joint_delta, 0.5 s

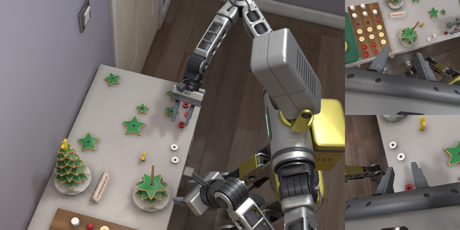R joints 108 71 -123 132 -83 33 -19, 365 -139 91, 23 63 -74, 94 -34 0, 37. L joints 151 75 -109 115 -60 84 4, 375 258 358, 43 -38 -82, -66 -75 0, 55. Torso joints 405. Base. Camera 483 806 1564, -5 -55 -84, -100 0 6

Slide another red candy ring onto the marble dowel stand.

R424570495482513489374500 L501498501497502502500500 T498 B500500500
